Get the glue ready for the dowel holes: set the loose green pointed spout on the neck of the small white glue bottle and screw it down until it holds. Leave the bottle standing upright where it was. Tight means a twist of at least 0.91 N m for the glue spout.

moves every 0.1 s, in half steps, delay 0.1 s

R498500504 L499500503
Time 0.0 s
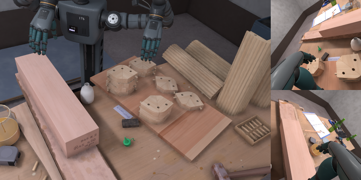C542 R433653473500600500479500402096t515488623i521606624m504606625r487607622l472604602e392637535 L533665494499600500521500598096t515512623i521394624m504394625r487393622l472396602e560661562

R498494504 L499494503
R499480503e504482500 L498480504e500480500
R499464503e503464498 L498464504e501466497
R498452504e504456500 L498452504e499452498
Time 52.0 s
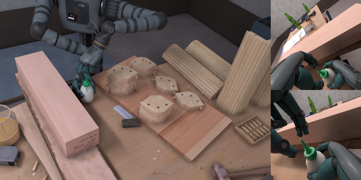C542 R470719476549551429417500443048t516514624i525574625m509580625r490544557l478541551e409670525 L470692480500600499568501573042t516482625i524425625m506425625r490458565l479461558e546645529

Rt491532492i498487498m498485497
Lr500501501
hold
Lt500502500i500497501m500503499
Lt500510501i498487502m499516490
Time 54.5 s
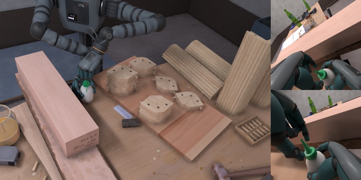C542 R470720476549551429418500443048t516514624i525574625m508579626r490544557l478541551e409670525 L469699478500600500566500575025t515481624i515426625m506456574r490460566l478461560e545647527

L498514501t500499500
L498514501
L498512501
L498510501
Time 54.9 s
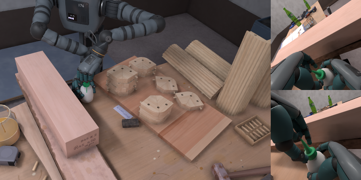C542 R470720476549551429418500443048t516514624i525574625m508579626r490544557l478541551e409670525 L468702478500600501565500576023t515480624i516427625m506456574r490460566l478461560e544648526

L499510503
Rt494531492 L499510503
L499508503
L498506501
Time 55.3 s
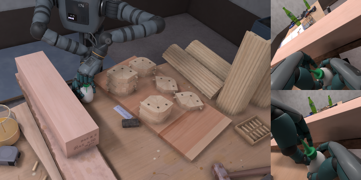C542 R470720476549551429418500443048t516514624i525574625m508579626r490544557l478541551e409670525 L468704478500600501565500576023t515480624i516427625m506456574r490460566l478461560e544649526

L497504502
L498502504
hold
hold
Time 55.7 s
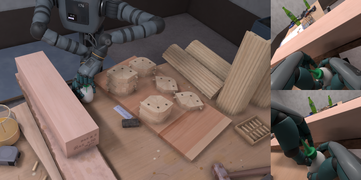C542 R470720476549551429418500443048t516514624i525574625m508579626r490544557l478541551e409670525 L468705478500600500565500576023t515480624i516427625m506456574r490460566l478461560e544649526

Lt500498500i500502500
Lt500495500i500505500
hold
Lt500495500i500505500
Lt500501500i500505500
Li500505500
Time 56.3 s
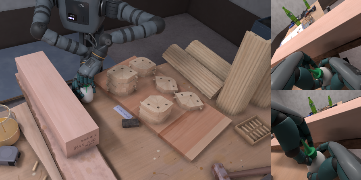C542 R470720476549551429418500443048t516514624i525575625m508579626r490544557l478541551e409670525 L468706478500600501565500576017t515476625i516431626m506456574r490460566l478461560e544650526

Lt500490498i500508498r500500499l500500499
Lt502476493i502519493m500500497r500500497l501500497
Rt495531493m498484495 Lt503466488i505529487
Li505530487m500500497r500500497l501499497
Lt503469489i505529488m500500497r500500497l501500497
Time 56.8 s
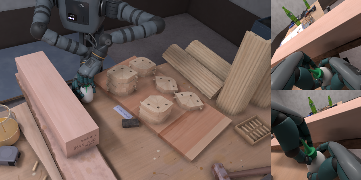C542 R470720476549551429418500443048t516514624i525574625m508579625r490544557l478541551e409670525 L468706478500600500565500576014t515475624i515435625m506456572r490460564l479461557e544650526

Lt503477493i504521493m500500497l500500498
Lt502479494i501520493m500500497r500500497l500500498
Lt503475492i501523491m500500497l500500498
Lm500500497r500499497l500499498
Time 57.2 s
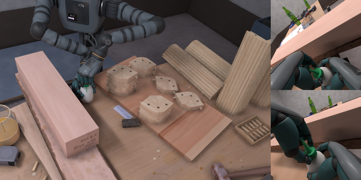C542 R469720476549551429418500443048t517514624i525574625m508579625r490544557l478541551e409670525 L469706478500600500565500576014t515475624i517434625m506456568r490460560l479460555e544650526

Lm500500497l500499498
Lt503472491i503526490m500500497r500499498l500499498
Lt504469489i504529488r500499498
Lm500499498l500499499
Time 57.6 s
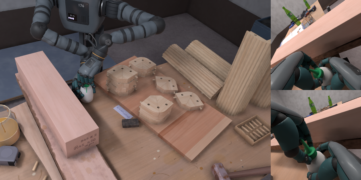C542 R469720476549551429418500443048t517514624i525574625m508579625r490544557l478541551e409670525 L469706478500600500565500576014t515474624i515435625m506456565r490459557l478459552e544650526

Lt503477493i504521493r500499499l500499499
Lt502485496i502513496m500499499r500499499
Lr499498499
Li502514496
Lt502487497i502512497r500499500
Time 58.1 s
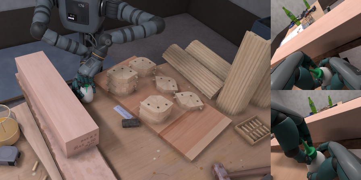C542 R469720476549551429418500443048t517514624i525574625m508579625r490544557l478541551e409670525 L468706478500600500565500576015t515475624i515434625m506455562r490457556l478458551e544650526

Lt501495499i501505499r500501500
Lt500501500i500499500
Lt500501500i500499500r500501500
Lt500501500i500498500
Lt500502500i500498500
Lt500504500i500496500m500500501
Lt501508500i500492500m500501505r500500503l500501501
Lt501506500m500501506r500501503l501502505
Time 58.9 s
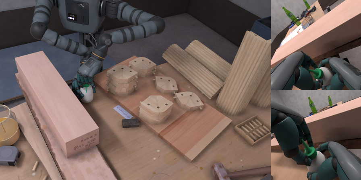C542 R469720476549551429418500443048t517514624i525574625m508579625r490544557l478541551e409670525 L468705478500600500565500576022t514480624i515429625m506455563r490458556l478458551e544649526

Lt500503500i500495500m500500506r500502507l501503505
Lm500500506r500500505l501501506
Lm500501505r500500503
L498498501m500501504r500500502l500500503
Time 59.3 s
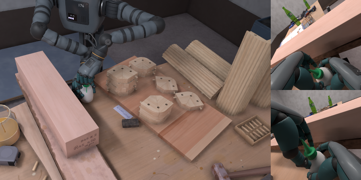C542 R469720476549551429418500443048t517514624i525574625m508579625r490544557l478541551e409670525 L468705478500600500565500576030t515484624i515423625m506456571r490459562l479461557e544649526

L498488501r500500502
L499472503r500500502
L504458507500508500500r500500502
L508450514500520500500
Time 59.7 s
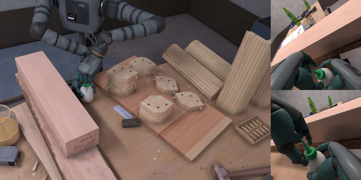C542 R469720476549551429418500443048t517514624i525574625m508579625r490544557l478541551e409670525 L469702478500600500566500575029t515484624i515423625m506457574r490459565l478461559e544649526

L508452514500526500500e508484514
L506458510500526500500
L503472505500518500500
L499490503500508500500
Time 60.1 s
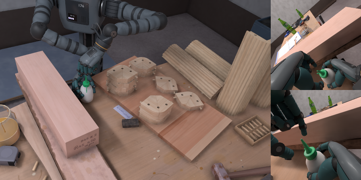C542 R469720476549551429418500443048t517514624i525574625m508579625r490544557l478541551e409670525 L470692480500600500578500562029t515484624i515423625m506457574r490459566l478461559e546646529

hold
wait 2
Lt500502501i501497501m500500503
L499498503t500509501i502488501m499498517
Lt500519501i504480501m498479540
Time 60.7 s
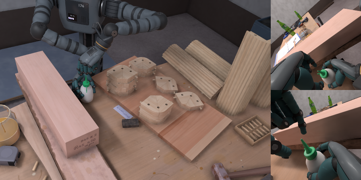C542 R469720476549551429418500443048t517514624i525574625m508579625r490544557l478541551e409670525 L470691480500600501580500561030t515485625i515422626m506457575r490459566l478461559e546646529

Lt501523498i506480499m500455544
Lt501519497i506484497m501446532
Li505492498
Lm501477501
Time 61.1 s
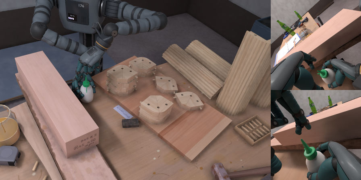C542 R469720476549551429418500443048t517514624i525574625m508579625r490544557l478541551e409670525 L470691480500600501580500561084t515508624i521401626m505416624r490459566l478461559e546646529

hold
Lt500498501i500502501m500499499
L498500501499502498500t500493502i500509501m500509500
L497502502496506498500t500488501i500511501m500512500
